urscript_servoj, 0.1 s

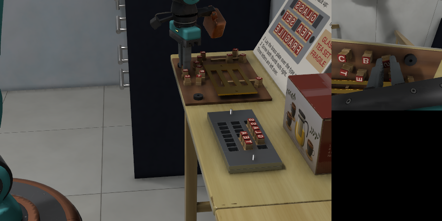R joints -37 7 111 0 62 9, 557 377 35, 0 0 -100, -48 88 0, 14. Camera 613 -1014 606, -7 88 -46, 100 7 -2
servoj([-0.6506, 0.1160, 1.9375, -0.0044, 1.0872, 0.1577])
rq_move(223)

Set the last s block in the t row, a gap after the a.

servoj([-0.6505, 0.1111, 1.9286, -0.0043, 1.1009, 0.1574])
rq_move(255)
